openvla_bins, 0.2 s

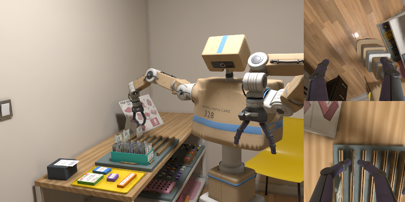R -82 166 2078, 18 94 30, 92 -5 -40, 14, tips 0 -16 146, 0 15 147. L 375 164 1043, 5 98 18, -64 -11 76, 126, tips 0 75 146, 0 -74 147. Base. Camera 659, -5 -98 -18

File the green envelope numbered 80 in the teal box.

128 128 127 128 128 128 29 128 128 128 128 128 128 128 128 128 128 128 128 255 128 128 128 128 128 128 128 128 128
